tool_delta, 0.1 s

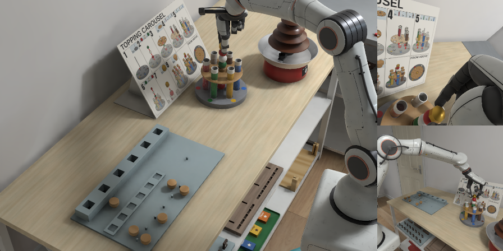R 128 1071 1678, 1 100 0, -8 1 100, 16, tips 20 40 177, 23 92 179, 9 63 99, -14 59 88, -31 58 80. Base. Camera 1290, 0 66 76, 100 0 0

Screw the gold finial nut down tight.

R500500500500500500496t484504500i514496500m500500500l500500500 B500500500
